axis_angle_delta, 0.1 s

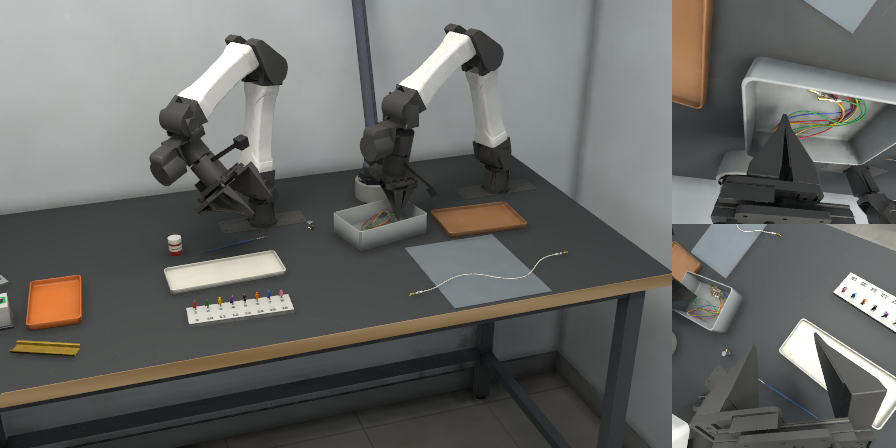R 260 -347 942, 39 54 -74, 74 -66 -9, 75. L 194 -13 835, -17 -9 -98, 23 -97 5, 0. Camera 1885 -661 1673, -87 26 -43, 29 96 -2

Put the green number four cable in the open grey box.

right position: 0.0 0.0 0.0
left position: 0.0 0.0 0.0; rotation: -0.03 -0.12 0.99 0.1
